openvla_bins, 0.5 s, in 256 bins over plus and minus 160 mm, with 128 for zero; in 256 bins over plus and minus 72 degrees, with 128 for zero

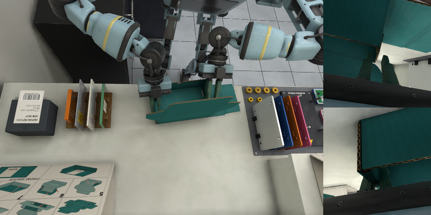R -24 5 733, 1 80 60, 98 -13 16, 9. L 188 -40 731, -4 94 34, 98 -2 17, 20. Base. Camera 724, 10 -32 -94

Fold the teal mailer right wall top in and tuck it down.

82 150 116 127 131 137 1 172 174 106 167 111 169 0 128 128 128
